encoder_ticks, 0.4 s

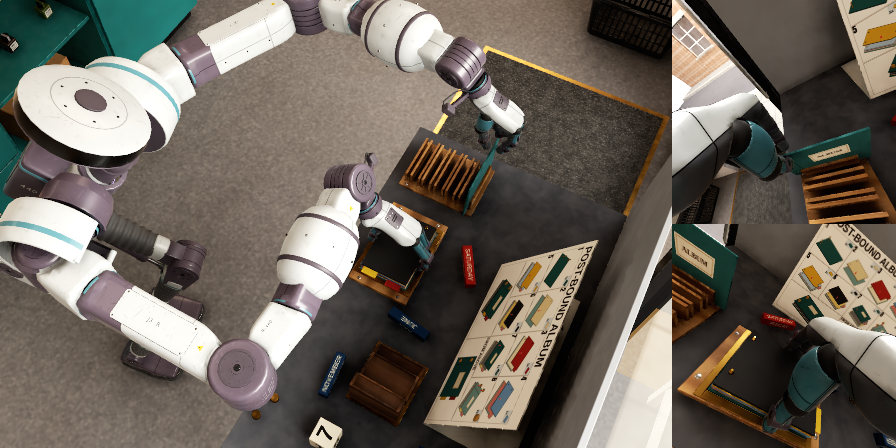R joints 127 21 -85 103 54 -98 92, 772 75 905, 0 0 -100, 97 -24 0, 110, tips 21 -8 153, 30 122 154, 6 122 155. L joints -47 130 97 80 75 -69 28, 937 347 997, 1 0 -100, -100 5 -1, 2, tips 21 -42 153, 24 -75 155, 9 -54 93. Torso joints 275. Base. Camera 845 -683 2372, -14 47 -87, 97 25 -1
3490,2286,1081,3221,2664,936,3097,110,21,-8,153,30,122,154,6,122,155,1510,3522,3151,2957,2899,1263,2370,2,21,-42,153,24,-75,155,9,-54,93,275,0,0,2048

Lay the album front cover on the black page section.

3490,2286,1081,3222,2664,937,3096,95,20,2,155,30,115,156,6,118,154,1508,3521,3148,2959,2898,1268,2372,1,21,-43,153,24,-73,155,9,-54,93,275,0,0,2048
